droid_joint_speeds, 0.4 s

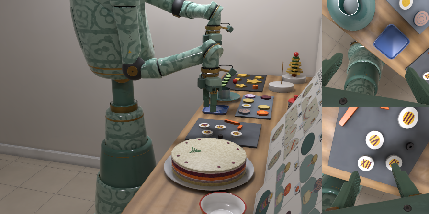R joints -1 -2 12 109 49 -136 32, 321 -299 953, -1 -1 -100, 12 -99 1, 56. L joints 66 9 -83 86 101 -110 111, 412 -11 1072, 0 0 -100, 0 -100 0, 110. Torso joints 537. Base. Camera -25 -1534 1391, 12 94 -32, 99 -14 -3

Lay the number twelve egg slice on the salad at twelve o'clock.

[-0.16, 0.13, -0.29, -0.23, -0.25, 0.60, -0.17, 0.49, 0.00, 0.00, 0.00, 0.00, 0.00, 0.00, 0.00, 0.00, 0.000, 0.000, 0.000, 0.000]
